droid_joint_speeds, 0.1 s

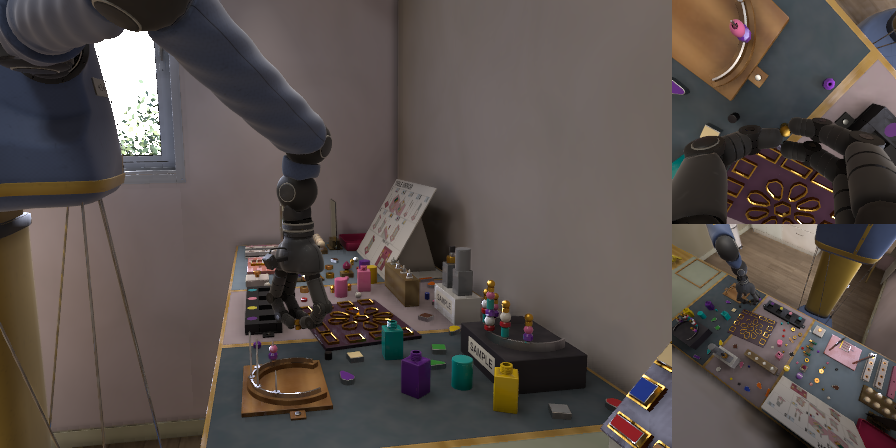R joints 89 67 -118 120 -65 -15 18, 551 -435 44, 0 -1 -100, -51 86 -1, 1, tips 0 -13 158, 15 14 161, -15 7 159. Torso joints 805. Camera 385 -1392 393, 24 96 -15, 97 -24 -1

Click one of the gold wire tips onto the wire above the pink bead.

[0.15, 0.47, 0.04, 0.17, -0.19, 0.05, -0.93, 1.00, 0.000, 0.000, 0.000, 0.000, 0.000, 0.000, 0.000, 0.000, 0.000, -0.002]
